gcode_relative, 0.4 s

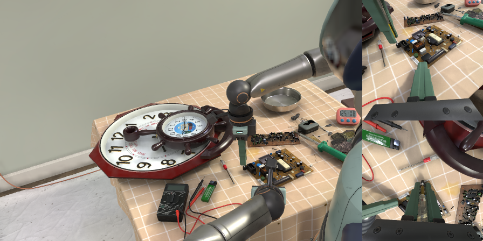R 391 -364 567, -1 0 -100, 23 -97 0, 12. L 299 -301 537, 21 -80 -56, -97 -25 0, 0. Camera 115 408 1247, 44 -72 -53, -89 -44 -14

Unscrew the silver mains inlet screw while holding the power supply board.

T1 G91 G1 X-1.1 Y1.1 Z0.1 A0.3 B-0.3 C50.3 S0.0
